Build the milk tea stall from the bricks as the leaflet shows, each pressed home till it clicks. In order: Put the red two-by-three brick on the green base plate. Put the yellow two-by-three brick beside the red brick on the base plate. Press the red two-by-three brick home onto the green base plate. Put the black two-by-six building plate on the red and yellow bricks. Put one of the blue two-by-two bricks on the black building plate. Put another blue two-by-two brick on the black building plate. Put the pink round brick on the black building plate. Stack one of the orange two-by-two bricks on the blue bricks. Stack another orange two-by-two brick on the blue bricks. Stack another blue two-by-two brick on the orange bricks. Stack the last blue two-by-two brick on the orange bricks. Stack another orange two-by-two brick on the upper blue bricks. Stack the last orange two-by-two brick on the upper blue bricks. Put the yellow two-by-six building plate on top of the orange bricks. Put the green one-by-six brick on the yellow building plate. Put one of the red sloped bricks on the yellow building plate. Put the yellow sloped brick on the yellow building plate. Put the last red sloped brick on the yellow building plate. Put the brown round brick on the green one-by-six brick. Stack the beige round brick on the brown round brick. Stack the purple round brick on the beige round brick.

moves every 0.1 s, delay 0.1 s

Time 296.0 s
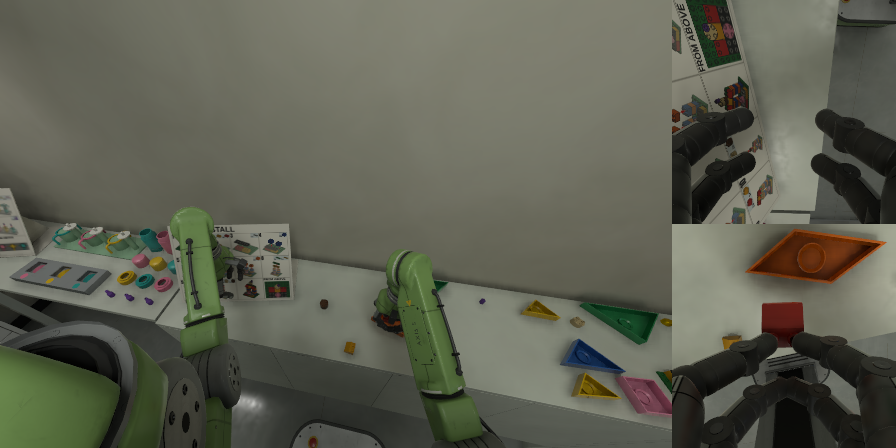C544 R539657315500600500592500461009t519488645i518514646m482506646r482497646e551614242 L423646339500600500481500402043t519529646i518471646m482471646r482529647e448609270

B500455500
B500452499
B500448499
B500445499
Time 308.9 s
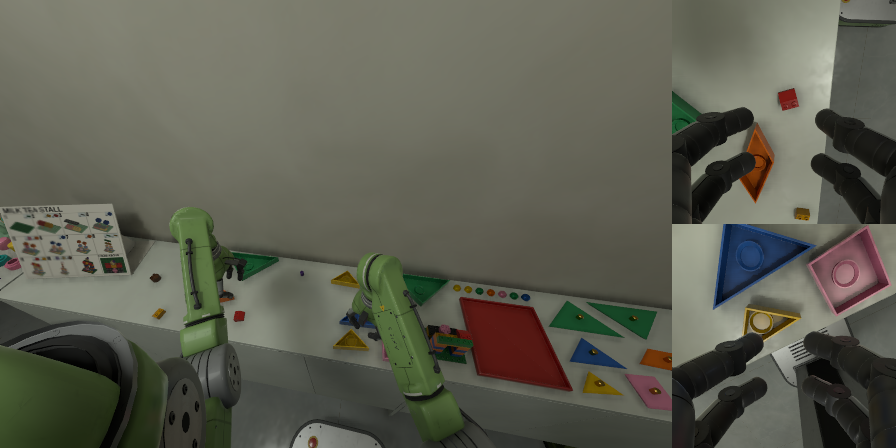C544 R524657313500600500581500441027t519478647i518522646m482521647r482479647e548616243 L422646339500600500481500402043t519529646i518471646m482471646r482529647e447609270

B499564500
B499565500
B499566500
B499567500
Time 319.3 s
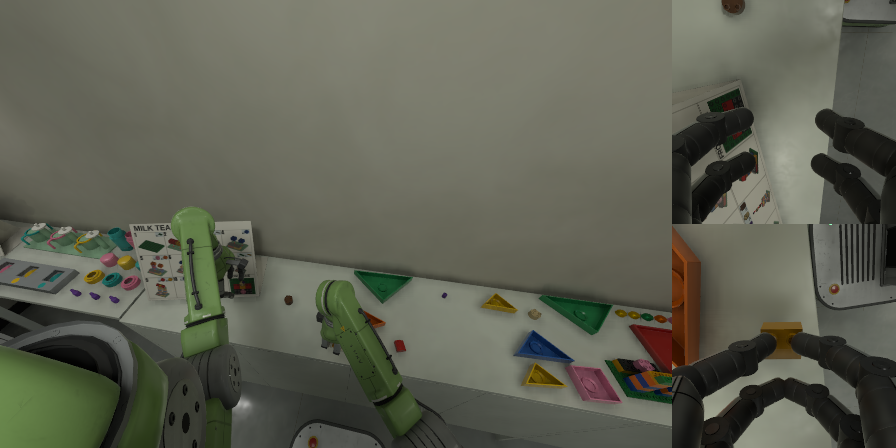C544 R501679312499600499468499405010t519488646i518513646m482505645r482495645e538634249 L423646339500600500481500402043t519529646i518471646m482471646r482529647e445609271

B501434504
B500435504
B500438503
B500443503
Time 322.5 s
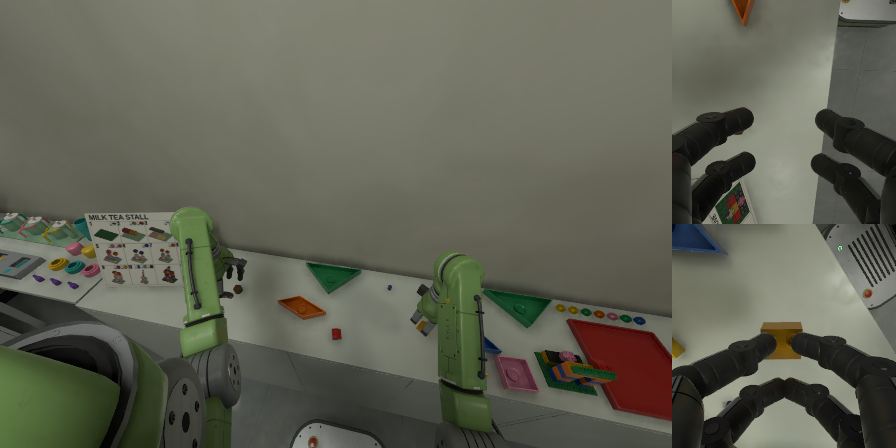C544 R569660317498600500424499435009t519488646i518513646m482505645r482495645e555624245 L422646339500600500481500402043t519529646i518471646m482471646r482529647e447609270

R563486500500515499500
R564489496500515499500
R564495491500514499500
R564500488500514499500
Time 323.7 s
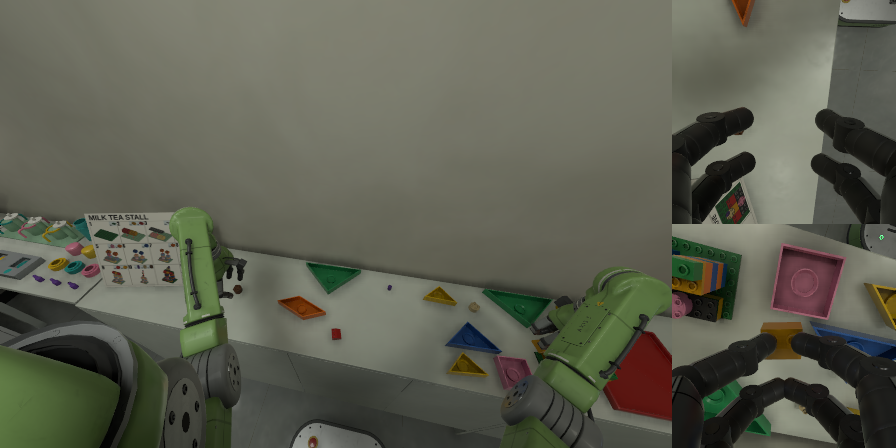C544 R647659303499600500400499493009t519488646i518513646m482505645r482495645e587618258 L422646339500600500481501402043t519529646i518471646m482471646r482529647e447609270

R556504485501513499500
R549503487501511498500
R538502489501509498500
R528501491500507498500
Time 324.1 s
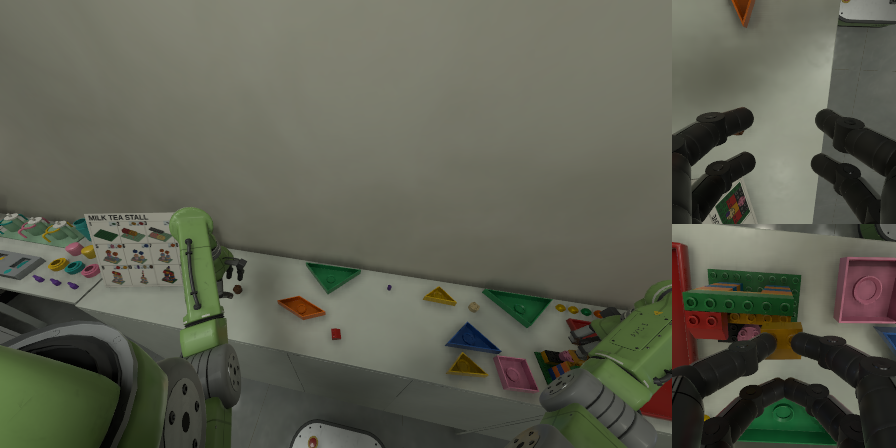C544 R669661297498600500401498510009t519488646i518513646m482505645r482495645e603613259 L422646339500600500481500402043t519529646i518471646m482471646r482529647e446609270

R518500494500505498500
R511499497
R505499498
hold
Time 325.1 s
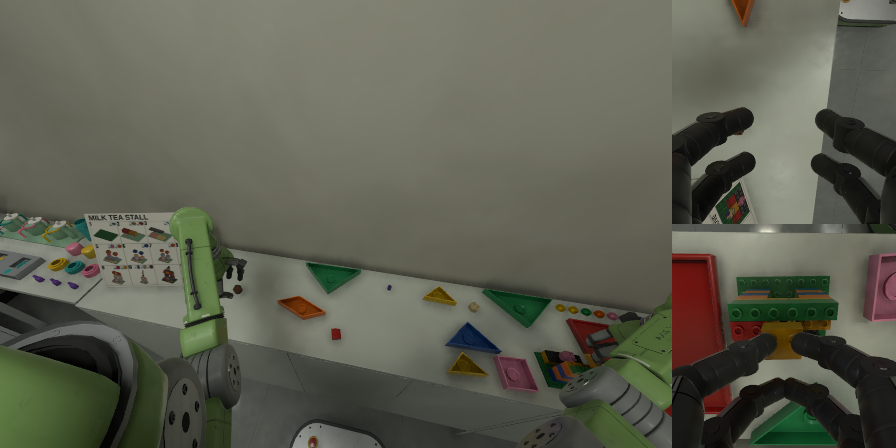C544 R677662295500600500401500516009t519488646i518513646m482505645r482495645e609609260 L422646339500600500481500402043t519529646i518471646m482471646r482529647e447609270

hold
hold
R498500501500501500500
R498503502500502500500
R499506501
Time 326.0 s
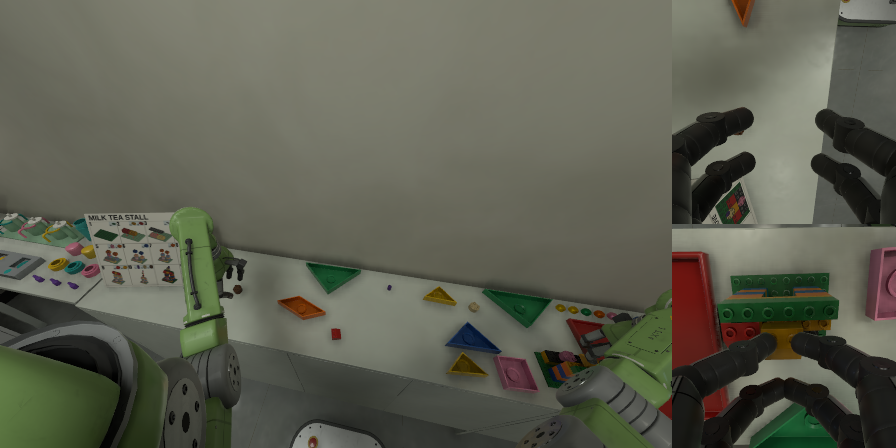C544 R677666296500600500402500518009t519488646i518513646m482505645r482495645e609610260 L422646339500600500481500402043t519529646i518471646m482471646r482529647e447609270

R501503496
R500502497
R499503499
R498502499
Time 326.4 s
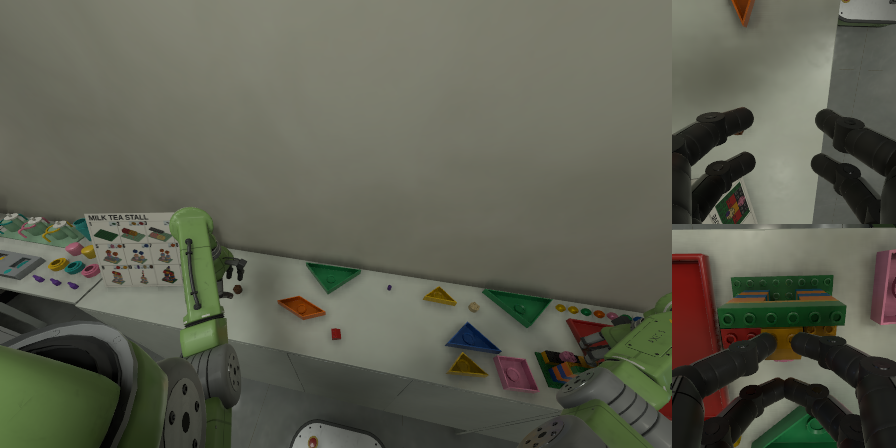C544 R677668295500600500402500518009t519488646i518513646m482505645r482495645e609611259 L422646339500600500481500402043t519529646i518471646m482471646r482529647e447609270

R498501500
R498503500
R498505500
R498506499
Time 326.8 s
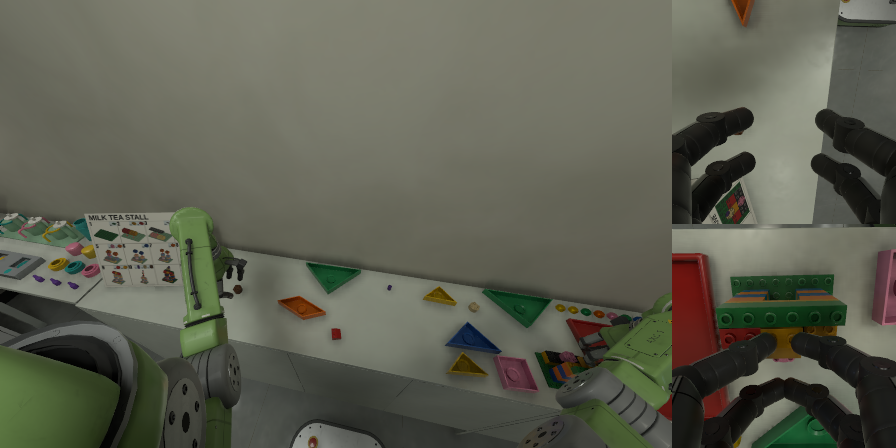C544 R678668295500600500402500518009t519488646i518513646m482505645r482495645e609611260 L422646339500600500481500402043t519529646i518471646m482471646r482529647e447609270

R498506499
R497506499500500497500
R496506499499500495500
R499506499501500502500
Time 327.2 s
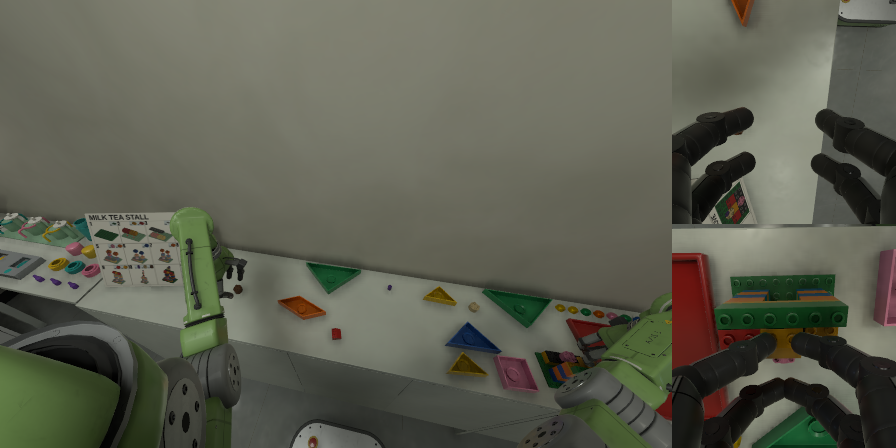C544 R678669296502600500402502518010t519488646i518513645m482505645r482495645e609612260 L422646339500600500481500402043t519529646i518471646m482471646r482529647e447609270

R502506499502500511500
R501506499502500507500
R498505499500500499500i500465478
R496505499500500496500
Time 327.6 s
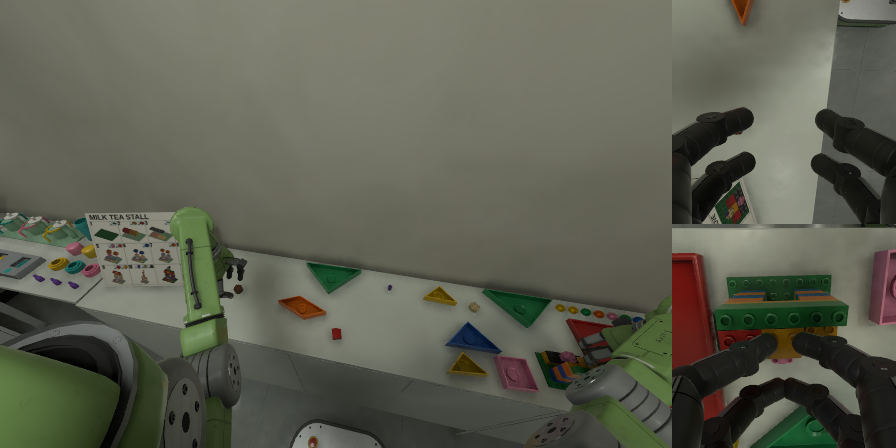C544 R678669296496600501402496518009t519489645i518514646m482505645r482495645e612609260 L422646339500600500481501402043t519529646i518471646m482471646r482529647e447609271

hold
hold
hold
R498502500t500524487
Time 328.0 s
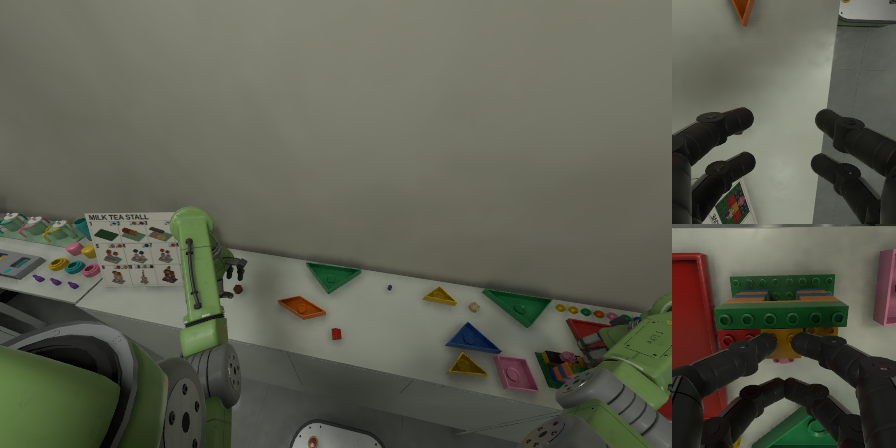C544 R678669295500600500402500518010t519488645i518513646m482505645r482495645e610611260 L422646339500600500481500402043t519529646i518471646m482471646r482529647e447609270

R498499500t500517491i500474486m500478486r500523485
R498498500t500502498i500492496m500499497r500502497
R498498499500500500500t500492501i500506500m500515501r500486501
R498495499t500490501i500509501m500516502r500484502
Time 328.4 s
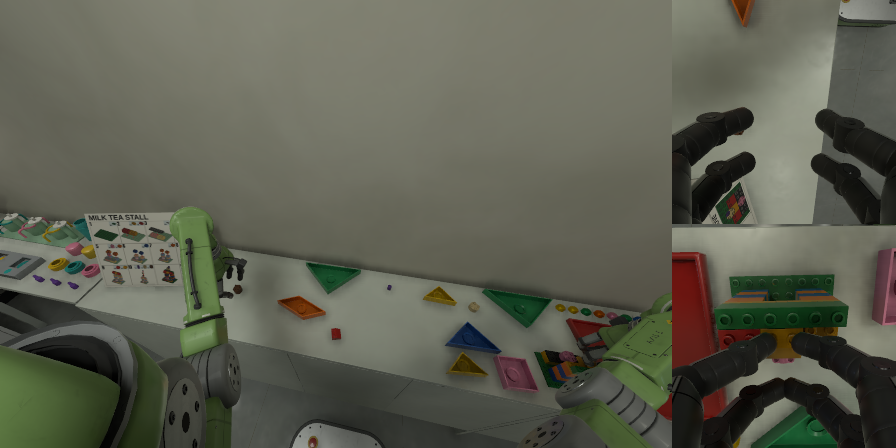C544 R677669296500600500402500518010t519488645i518513646m482505645r482495645e609611260 L422646339500600500481500402043t519529646i518471646m482471646r482529647e446609270

R499491499t500490502i500511502
R499486499t500495501i500507501
R495483499500501500500t500499500i500502500
R478487502500504500500t500501500
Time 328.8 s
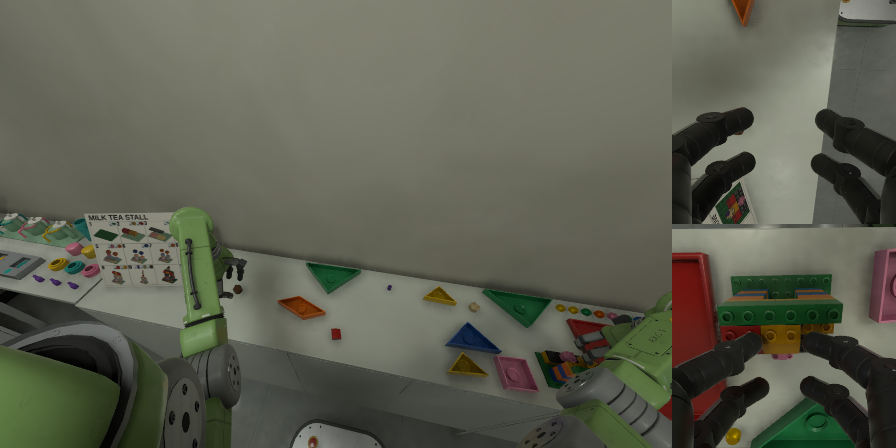C544 R677666295500600500402500518029t519477647i518522647m482520646r482480646e609611260 L422646339500600500481500402043t519529646i518471646m482471646r482529647e447609270

R459493506500507500500i500499500
R444499509500510501500
R437501510500512501500
R435504510500513501500
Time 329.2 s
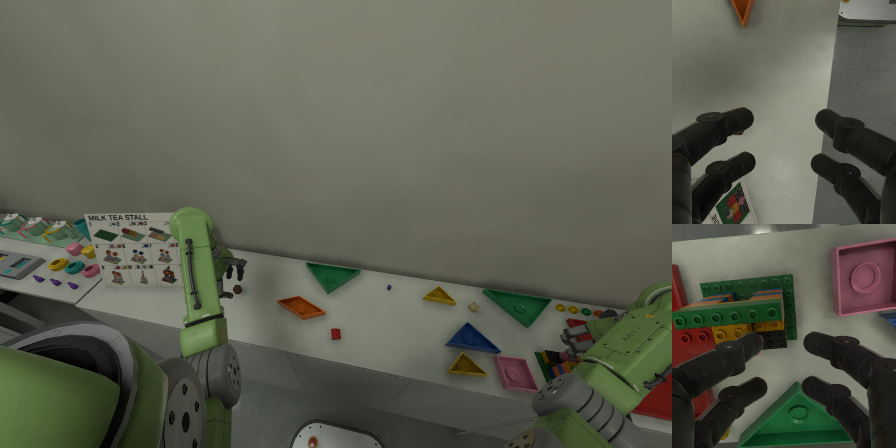C544 R662663298500600501404500527028t519478647i518522646m482521647r482479647e598617258 L422646339500600500481500402043t519529646i518471646m482471646r482529647e446609270

R436506510499513501500
R437508510499512501500
R437509510500512501500
R437510509500513502500
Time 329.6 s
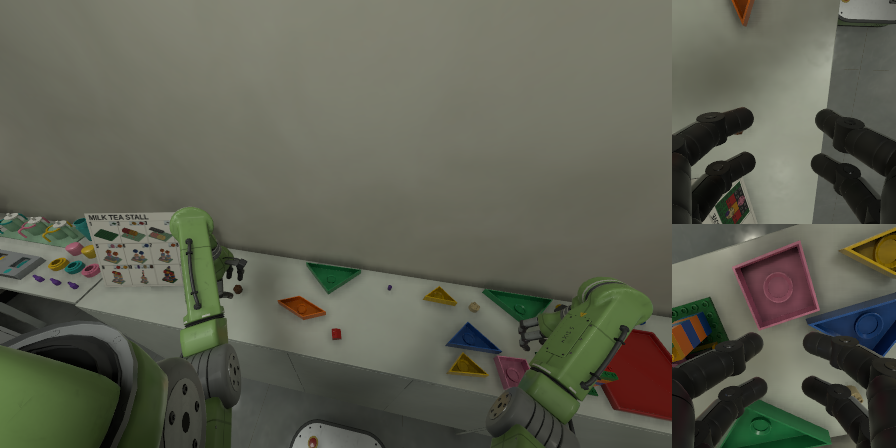C544 R636665303501600500410501544027t519478647i518521646m482521647r482479647e580626254 L422646339500600500481500402043t519529646i518471646m482471646r482529647e447609270

R436510509500513502500
R436509510500513501500
R436509510500512501500
R437510510499512502500
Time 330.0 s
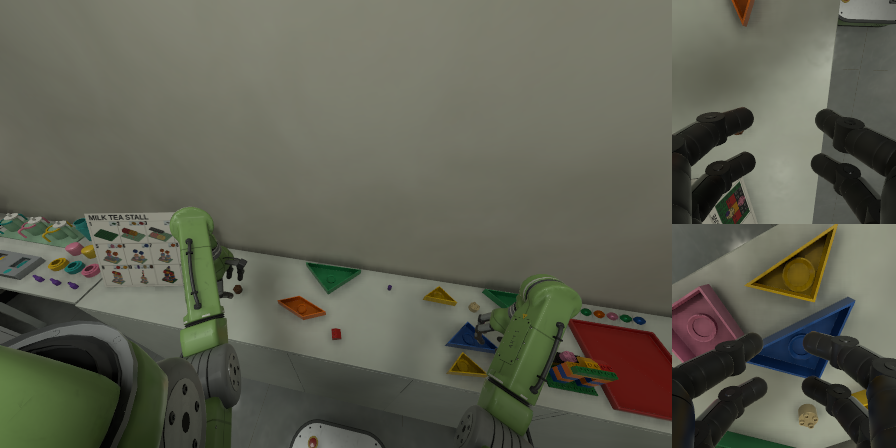C544 R610669307501600501420500560027t519478647i518521646m482521647r482479647e566633249 L422646339500600500481500402043t519529646i518471646m482471646r482529647e447609270

R437510509500513502500
R437509509500513501500
R437509509500512501500
R437509510500512501500
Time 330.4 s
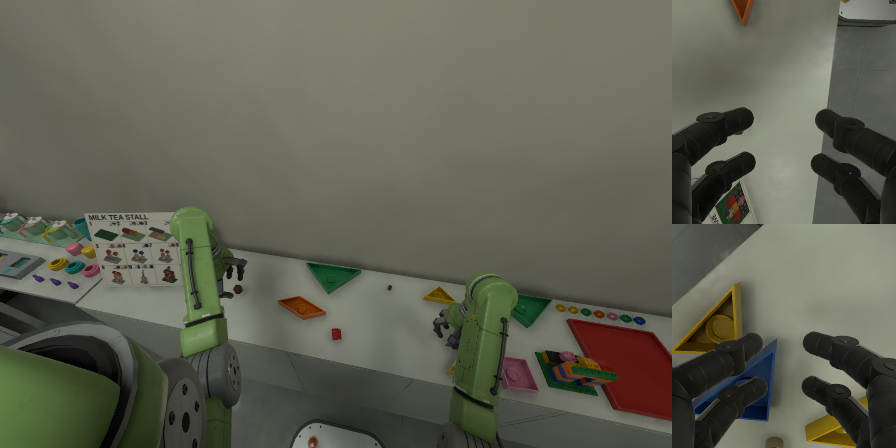C544 R584672312501600500433500574027t519478647i518521646m482521647r482479647e558637244 L422646339500600500481500402043t519529646i518471646m482471646r482529647e447609270

R437510510500513501500
R437509510500513501500
R436509510501513502500
R436508509501513502500
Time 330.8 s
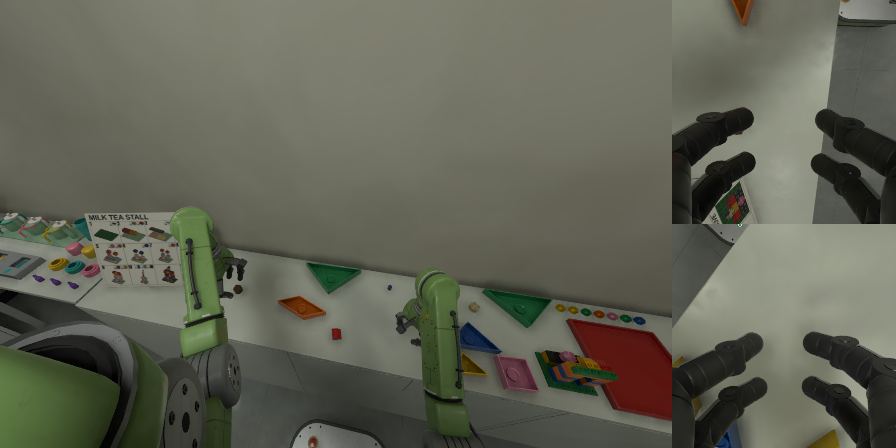C544 R557676316501600500447501585027t519478647i518521646m482521647r482479647e553641245 L422646339500600500481500402043t519529646i518471646m482471646r482529647e447609270

R437508509500513501500
R437507509500512501500
R438507509501512501500
R443505508501511502500
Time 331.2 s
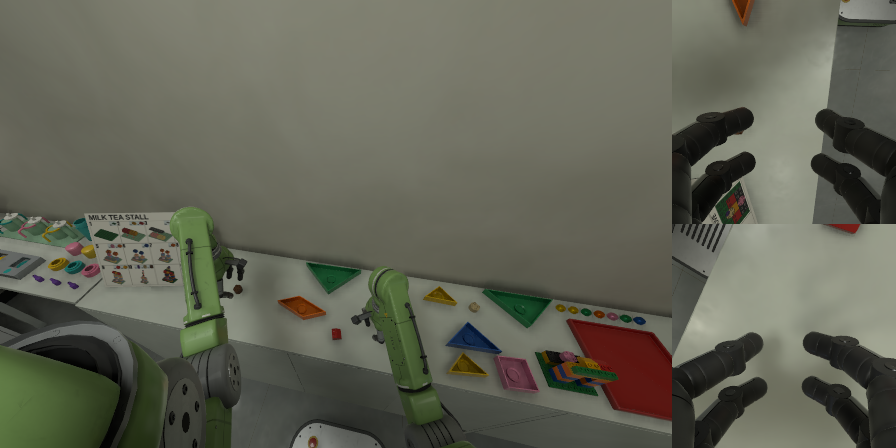C544 R531680321501600500464501593027t519478647i518521646m482521647r482479647e547642250 L422646339500600500481500402043t519529646i518471646m482471646r482529647e447609270

R450503507500510502500
R460501506500508501500
R470501504501506501500
R480500502501504501500
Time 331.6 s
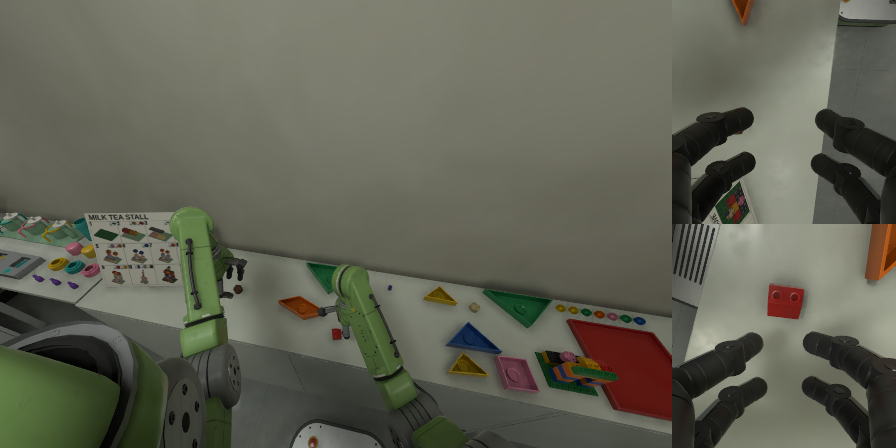C544 R510682324501600499478501597027t519478647i518521646m482521647r482479647e540640257 L422646339500600500481500402043t519529646i518471646m482471646r482529647e448609270

R488500501
R494499500
hold
hold
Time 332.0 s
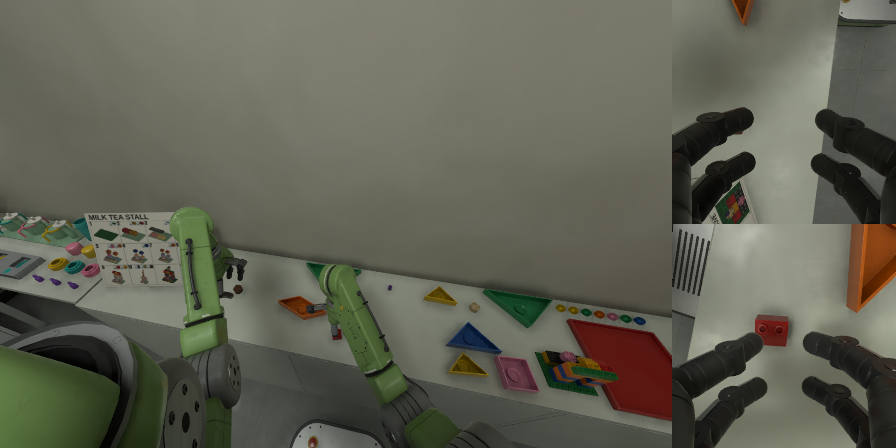C544 R503682325500600500481500598027t519478647i518521646m482521647r482479647e537639259 L422646339500600500481500402043t519529646i518471646m482471646r482529647e448609270

hold
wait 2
R503500499
hold
hold
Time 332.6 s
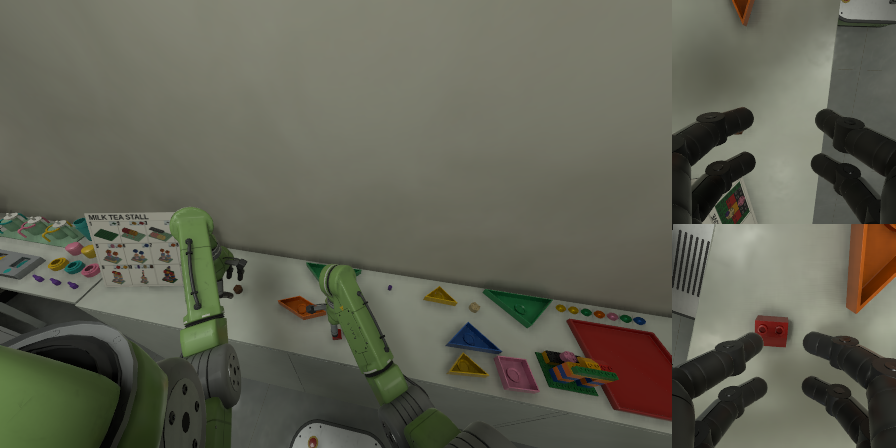C544 R504682325500600500481500598027t519478647i518521646m482521647r482479647e538639259 L422646339500600500481500402043t519529646i518471646m482471646r482529647e448609270

hold
R502504496500503500500
R503509493500506501500
R504512491500507501500
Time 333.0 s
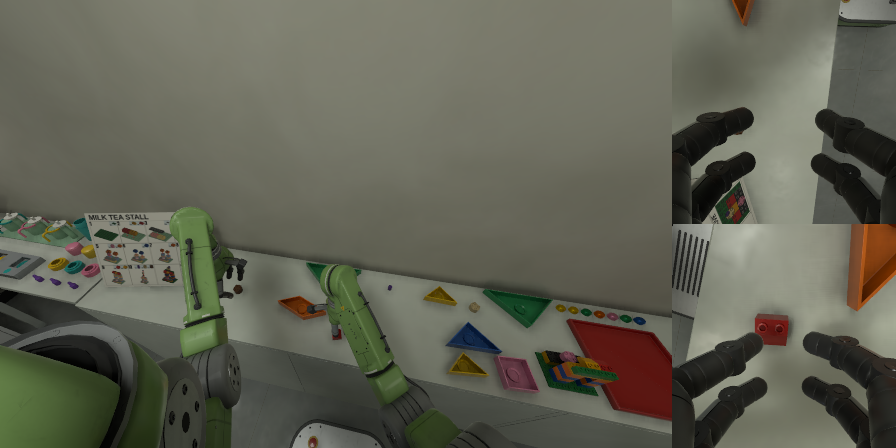C544 R504683325500600500483500598027t519478647i518521646m482521647r482479647e538640258 L422646339500600500481500402043t519529646i518471646m482471646r482529647e447609270

R504512492500507500500
R503510495
R501508497
R501507498
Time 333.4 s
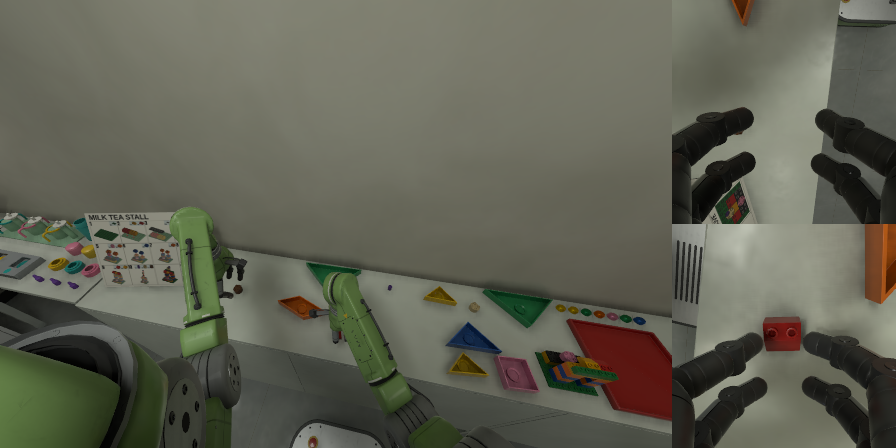C544 R505688323500600500491500600027t519478647i518521646m482521647r482479647e539641255 L422646339500600500481500402043t519529646i518471646m482471646r482529647e447609270

R501507499
R501506499
R501503499
R501501499
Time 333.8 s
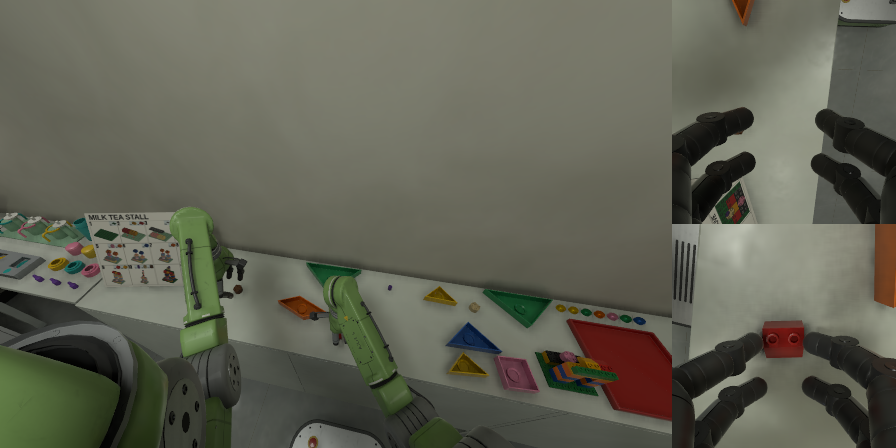C544 R505691322500600500491500600027t519478647i518521646m482521647r482479647e540642254 L422646339500600500481500402043t519529646i518471646m482471646r482529647e448609270

hold
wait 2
Rt500505500i500496500m500495500r500505500
hold
Rt500505500i500496500m500495500r500505500
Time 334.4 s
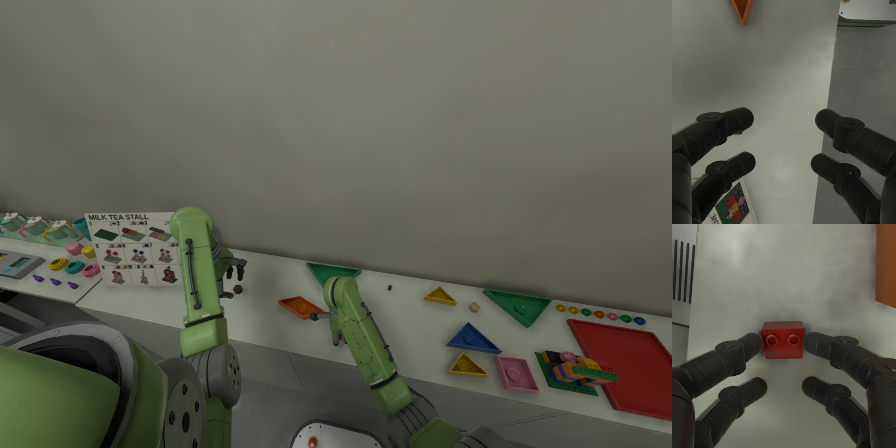C544 R505692322500600500491500600026t519479647i518521646m482521647r482479647e540642254 L422646339500600500481500402043t519529646i518471646m482471646r482529647e447609270

Rt500505500i500495500m500495500r500505500
Rt500505500m500495500r500505500
Rt499500500i500501500m500495500r500505500
R500500499i500501500m500495500r500505500
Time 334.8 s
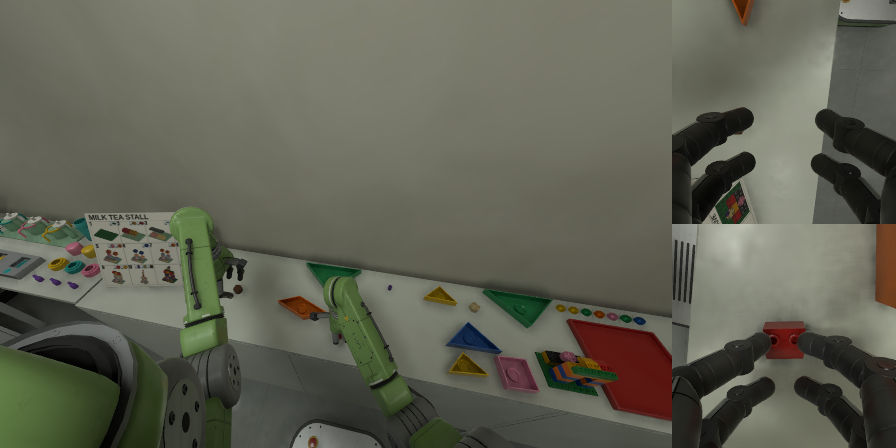C544 R505692322500600500491500600017t519484647i518517647m482514647r482486647e540642254 L422646339500600500481500402043t519529646i518471646m482471646r482529647e447609270

Rt500499499m500495500r500505500
Rm500495500r500505500
Rm500495500r500505500
Rt500505498i500493497m500494497r500506497
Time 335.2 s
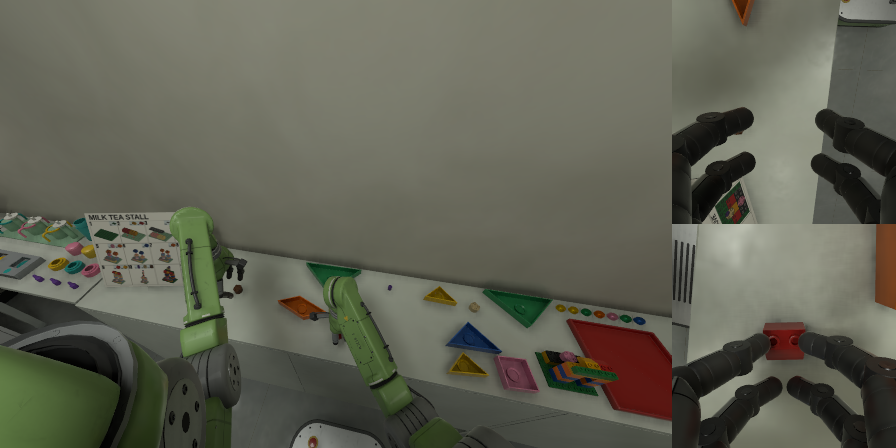C544 R505692322500600500491500600019t518483647i518518647m482509647r482491647e540642254 L422646339500600500481500402043t519529646i518471646m482471646r482529647e447609270

Rt500507498i500490497m500493496r500508496
Rm500493496
Rm500493497r500507497
Rt500504499i500492497m500492496r500508496
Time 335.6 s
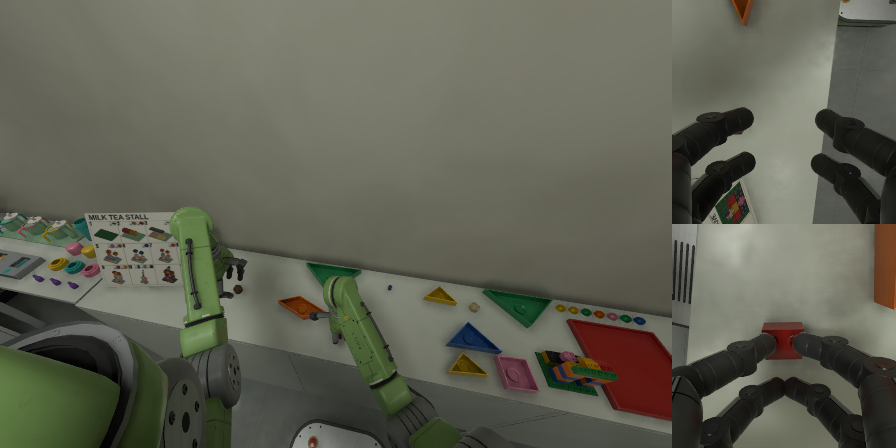C544 R505692322500600500491500600010t519488645i518514645m482506646r482494646e540642255 L422646339500600500481500402043t519529646i518471646m482471646r482529647e447609270

Ri500491497m500490496r500510496
Rt500505498i500490496m500489495r500511495
Rt500506497i500489495m500488494r500512494
R501499498t500507497i500487495m500487494r500513494
R501497498t500508497i500486494m500486493r500514493
R501492499t500509496i500485493m500485492r500515492
R501486500t500510495i500484493m500483491r500517491
R501481499t500512495i500483493m500482491r500518491
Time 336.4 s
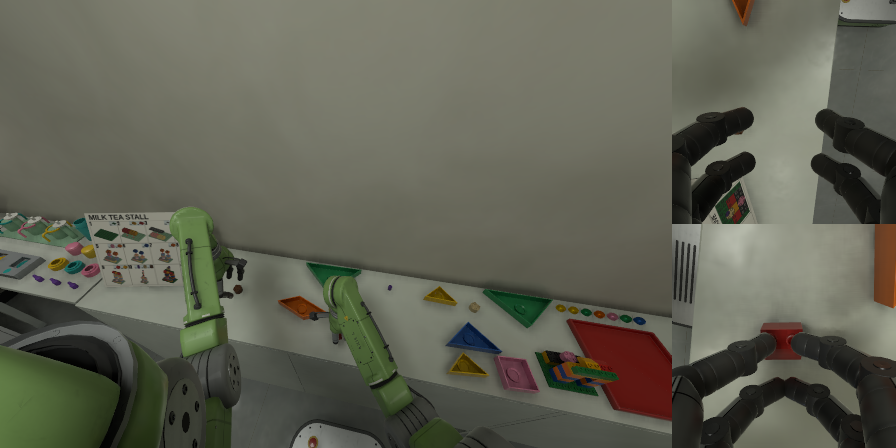C544 R505690322500600500491500600010t519487646i518513645m482506645r482495645e540641254 L422646339500600500481500402043t519529646i518471646m482471646r482529647e447609270

R501478499i500482492m500481490r500519490
R501479499t500513494i500480491m500480489r500520489
R500483499t500514493i500479490m500479488r500521488
R500490499t500515493i500478489m500478488r500522487
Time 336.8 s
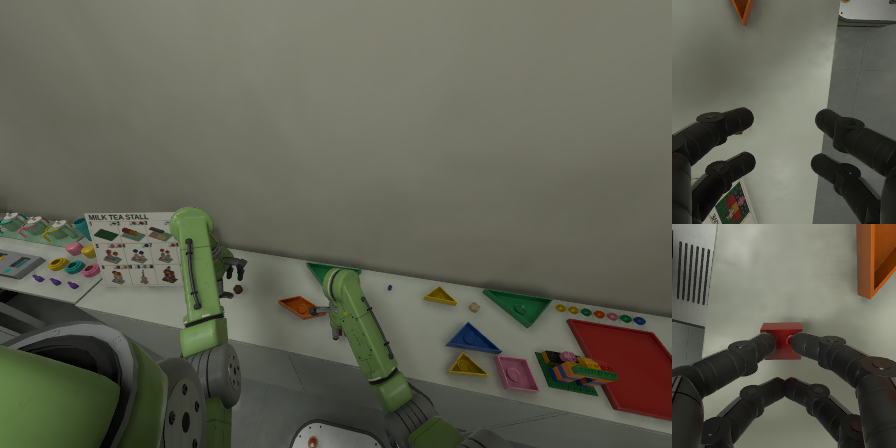C544 R505682322500600500491500600010t519487646i518513646m482505645r482495645e539641256 L422646339500600500481500402043t519529646i518471646m482471646r482529647e447609270

Rt500516492i500477488m500477486r500523486
Rt500517492i500476488m500476486r500524486
R501499499t500518491i500475487m500475485r500525485
Ri500474486m500474484r500526484
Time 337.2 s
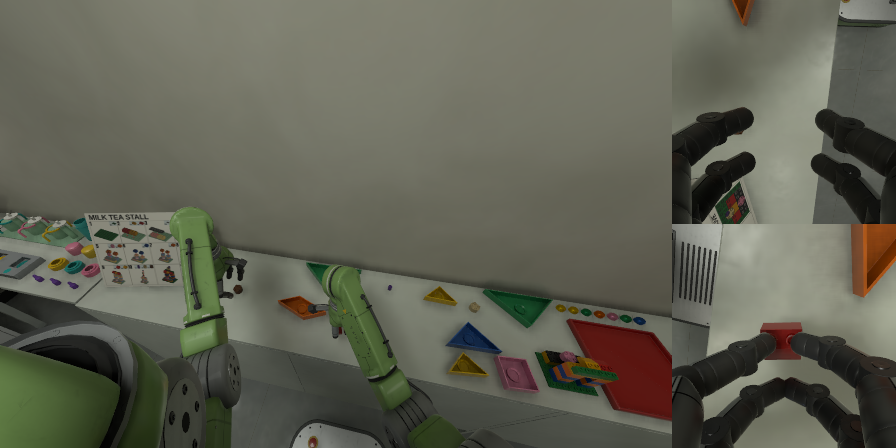C544 R505679322500600500491500600010t519487646i518513646m482505645r482495645e539640257 L422646339500600500481500402043t519529646i518471646m482471646r482529647e447609270

Rt500519490i500473485m500473483r500527483
R506498498500499500500t500520489i500472484m500472482r500528482
R516495498500497500500t500521489i500470483m500471481r500529481
R528491497500495500500t500522488i500469482m500470480r500530480
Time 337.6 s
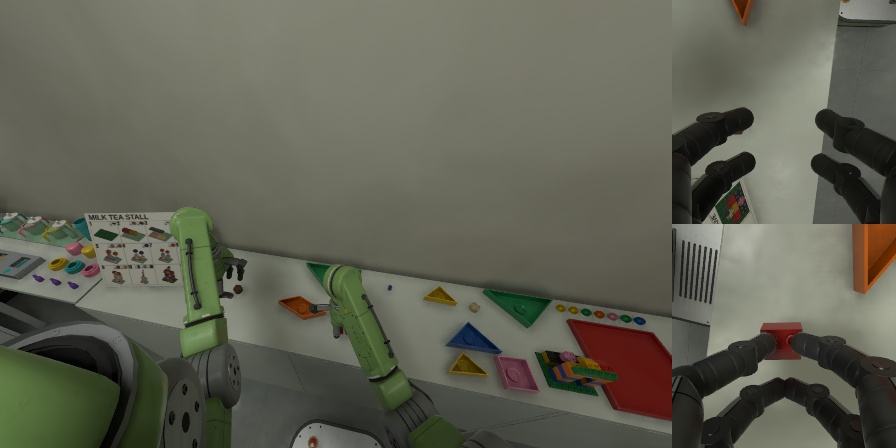C544 R507679322500600500490500600010t519487646i518513646m482505645r482495645e539640257 L422646339500600500481500402043t519529646i518471646m482471646r482529647e448609270

R539488496500492500500i500468481m500469479r500531479
R547486496500490500500t500523487i500467480m500468478r500532478
R555483496500488500500t500524487i500466479m500467477r500533477
R560481495500486500500t500524486i500466478m500467476r500534476
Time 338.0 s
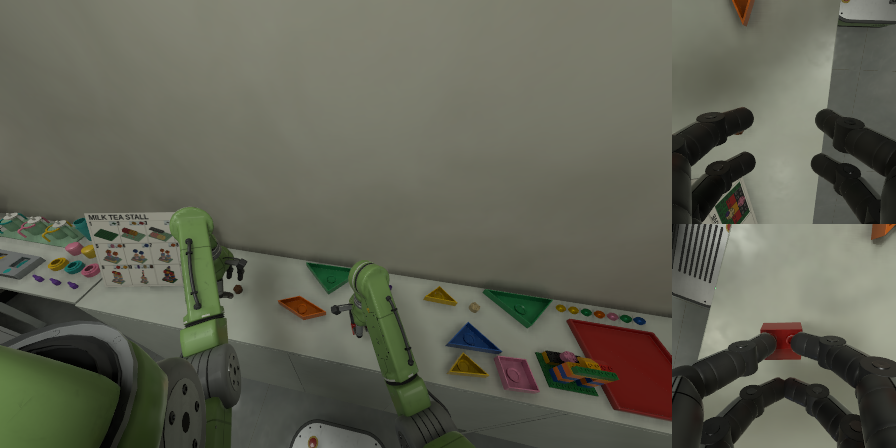C544 R524674321499600500478500598010t519487646i518513646m482505645r482495645e544640253 L422646339500600500481500402043t519529646i518471646m482471646r482529647e447609270

R562481494500485499500
R562481495500486499500
R562481495500486499500
R562481495500486499500
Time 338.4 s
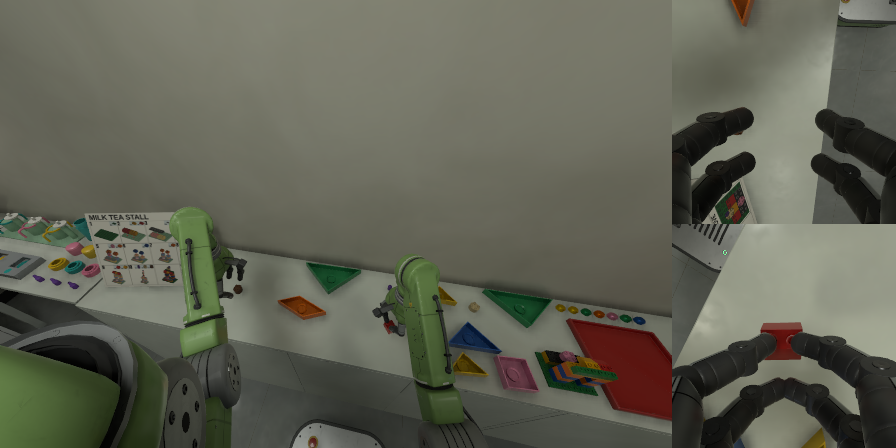C544 R549666319498600500458499591010t519488645i518513646m482505645r482495645e551632248 L422646339500600500481500402043t519529646i518471646m482471646r482529647e447609270

R563481495500486499500
R563481495500485499500
R563483494500485498500
R563486492500486498500
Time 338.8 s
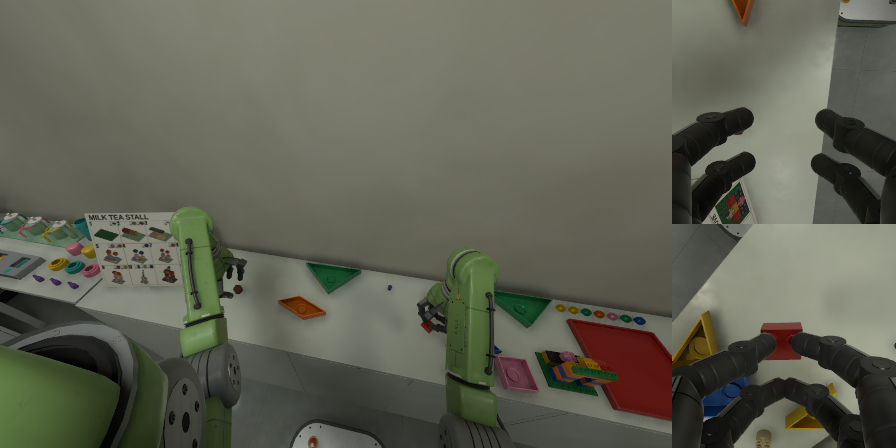C544 R575658317498600500440499580010t519488645i518513646m482505645r482495645e556624247 L422646339500600500481500402043t519529646i518471646m482471646r482529647e447609270

R564491490500486499500
R564497488500486499500
R564502486500486499500
R564504484500485499500
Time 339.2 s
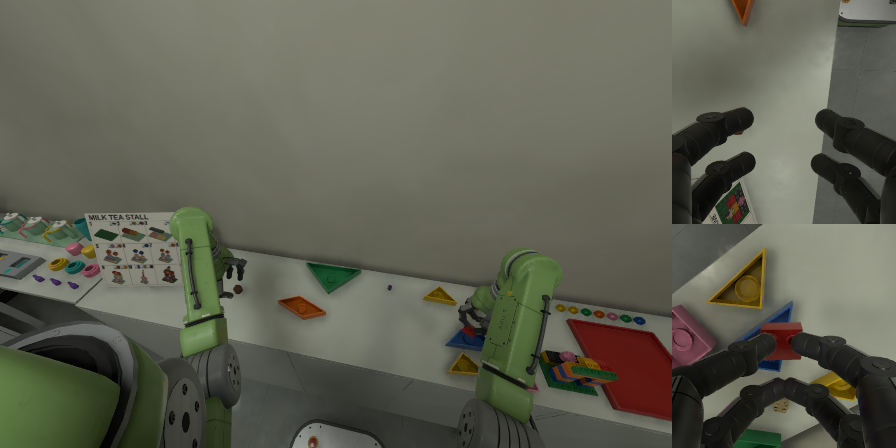C544 R602655313498600500425499566010t519488645i518513646m482505645r482495645e564618250 L422646339500600500481501402043t519529646i518471646m482471646r482529647e447609270

R564506483500485498500
R564506483500486498500
R563507484500486499500
R563506484501486499500
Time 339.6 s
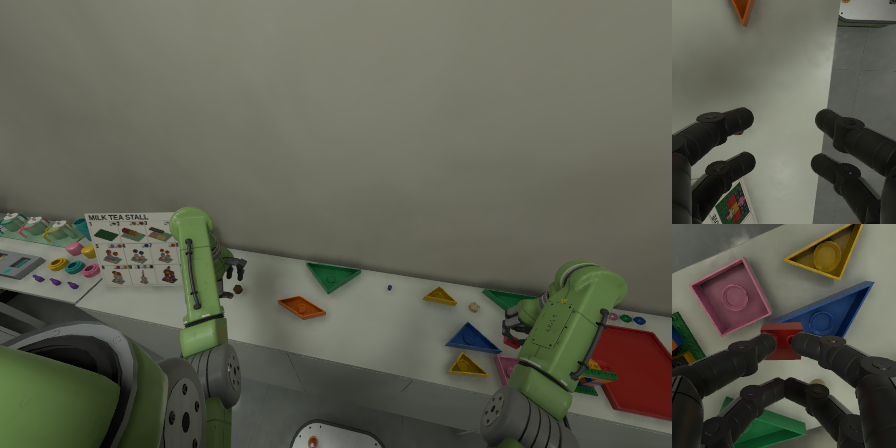C544 R628658306498600500413499549010t519488645i518513646m482505645r482495645e575616254 L422646339500600500481501402043t519529646i518471646m482471646r482529647e447609270

R563506483501486498500
R560506484501486498500
R554505486500487498500
R546503488500489498500
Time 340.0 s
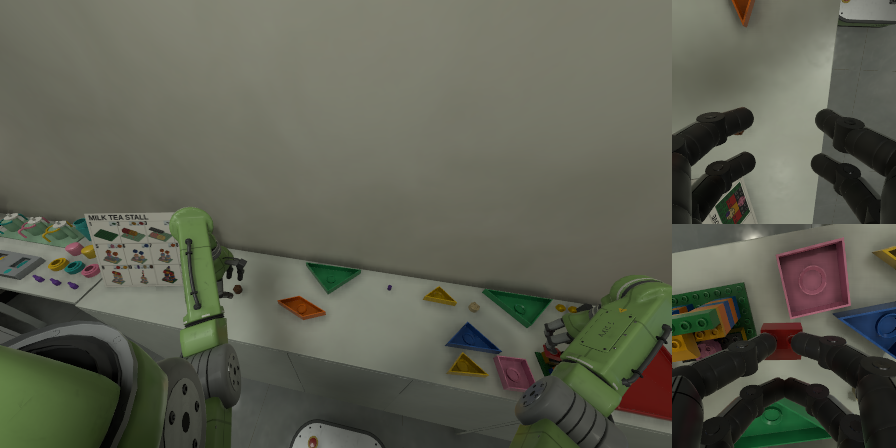C544 R654661299498600500405498530010t519488645i518513646m482505645r482495645e590613257 L422646339500600500481501402043t519529646i518471646m482471646r482529647e447609270

R536502490501492499500
R526501493501494499500
R517501495
R510500497
